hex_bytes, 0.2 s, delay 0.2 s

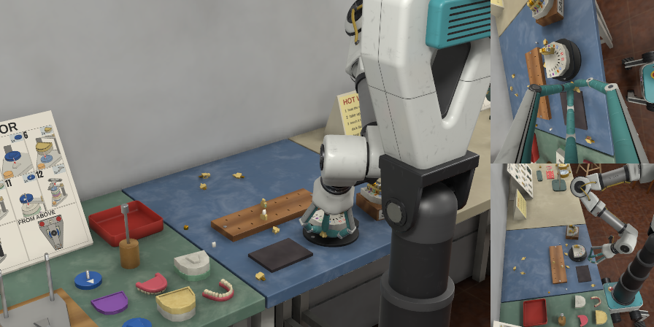R 156 806 1429, -3 82 58, -14 57 -81, 1, tips 0 0 197, 10 5 199, -10 1 199. Base. Camera 869, 0 42 91, 100 1 0

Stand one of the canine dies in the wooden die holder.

6E16C58694F57CE97CFFF800800800800800800800800800800800800
